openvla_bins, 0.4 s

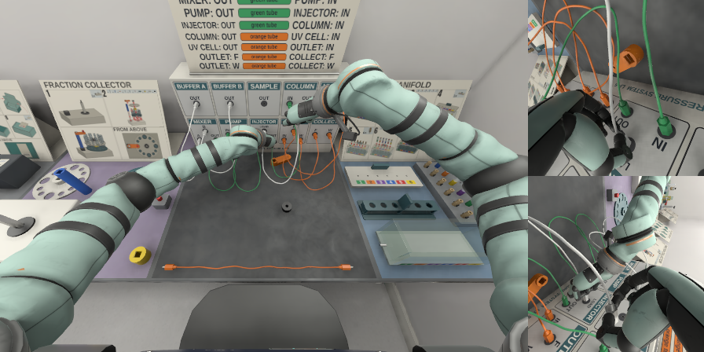R 90 -154 496, 8 -12 99, -99 7 9, 4, tips 16 25 91, 18 46 92, 5 38 52. L 1 -156 668, -15 -55 82, -90 -27 -34, 0, tips 15 -30 89, 16 -48 90, 5 -36 59. Base. Head 0 46. Camera 1392, 0 -62 -78

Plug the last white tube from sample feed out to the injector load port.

128 128 128 128 128 128 0 128 128 128 128 128 128 128 128 128 127 126 130 128 128 128 0 128 128 128 128 127 128 128 128 126 128 128 128 128 128
